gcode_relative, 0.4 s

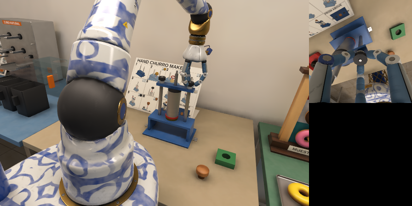R 556 -64 268, 0 1 -100, -83 -56 -1, 30, tips 0 -23 146, 19 12 146, -20 12 147. Base. Camera -162 -204 511, 83 34 -44, 40 -91 5

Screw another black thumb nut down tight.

G91 G1 X-0.1 Y0.9 Z0.5 A0.1 B-0.2 C51.1 S34.5
M100 (thumb) 0.0 -1.3 0.1
M100 (index) 1.1 1.5 0.2
M100 (middle) -2.1 0.9 0.3
